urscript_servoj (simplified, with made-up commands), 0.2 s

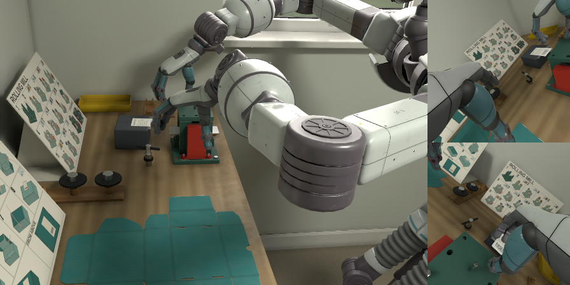R joints 130 57 -111 108 75 -45 34, 760 -216 177, 2 2 -100, 91 42 3, 49, tips 23 21 154, 34 90 154, 9 90 154. L joints 119 50 -94 126 50 -68 70, 678 81 201, 13 -4 -99, -96 25 -13, 119, tips 21 13 152, 34 -129 154, 9 -130 155. Torso joints 462. Base. Camera 503 1159 758, 8 -88 -47, -99 -11 5
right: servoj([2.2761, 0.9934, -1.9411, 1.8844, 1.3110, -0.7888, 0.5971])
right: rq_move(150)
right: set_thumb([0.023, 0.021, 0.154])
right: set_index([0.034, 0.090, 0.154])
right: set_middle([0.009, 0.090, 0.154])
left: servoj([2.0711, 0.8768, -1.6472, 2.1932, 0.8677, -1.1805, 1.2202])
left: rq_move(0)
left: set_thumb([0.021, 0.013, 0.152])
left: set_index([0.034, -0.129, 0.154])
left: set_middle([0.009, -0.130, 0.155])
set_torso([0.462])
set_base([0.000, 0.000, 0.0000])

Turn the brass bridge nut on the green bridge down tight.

right: servoj([2.2672, 0.9782, -1.9338, 1.8524, 1.3242, -0.7801, 0.5768])
right: rq_move(172)
right: set_thumb([0.022, 0.032, 0.153])
left: servoj([2.0711, 0.8749, -1.6472, 2.1924, 0.8675, -1.1812, 1.2210])
left: set_thumb([0.021, 0.012, 0.153])
left: set_index([0.033, -0.130, 0.154])
set_base([0.000, 0.000, 0.0005])
